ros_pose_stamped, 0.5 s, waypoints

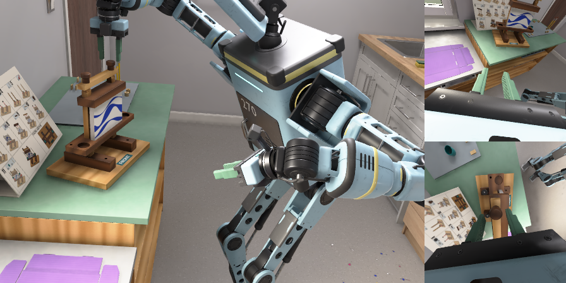R 513 -301 356, 0 1 -100, -84 55 0, 45. L 390 313 249, 43 -75 -49, -87 -50 0, 32. Base. Camera 830 1068 765, -42 -79 -45, -90 43 8
right_pose: {position: {x: 0.5133, y: -0.3013, z: 0.3564}, orientation: {x: -0.477, y: 0.879, z: 0.002, w: 0.003}}
right_gripper: {position: 0.0452}
left_pose: {position: {x: 0.3904, y: 0.3129, z: 0.2485}, orientation: {x: 0.748, y: -0.432, z: 0.435, w: 0.253}}
left_gripper: {position: 0.0318}
base: {forward: 0.0000, left: 0.0000, turn_left: 0.000}

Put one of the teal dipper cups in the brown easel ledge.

right_pose: {position: {x: 0.5213, y: -0.3847, z: 0.3953}, orientation: {x: -0.506, y: 0.859, z: -0.056, w: -0.046}}
right_gripper: {position: 0.0522}
left_pose: {position: {x: 0.3903, y: 0.3129, z: 0.2485}, orientation: {x: 0.748, y: -0.432, z: 0.435, w: 0.253}}
base: {forward: 0.0000, left: -0.0001, turn_left: 0.000}
